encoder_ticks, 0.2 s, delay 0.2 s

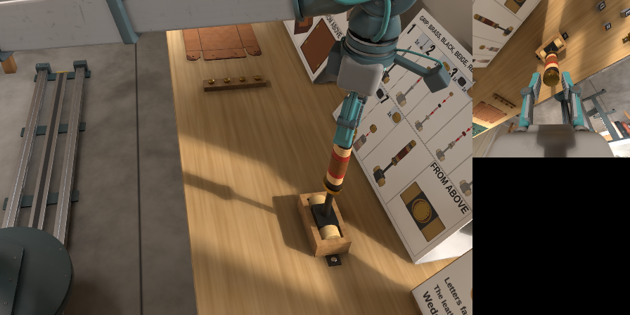R joints 22 103 203 204 0 -103 -167, 830 -321 257, 0 0 -100, -58 -82 0, 38. Torso joints 586. Camera 570 -795 703, 13 69 -71, 99 -17 2
2303,3223,203,204,2048,871,146,38,586

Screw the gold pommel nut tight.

2303,3223,203,204,2048,871,146,21,586
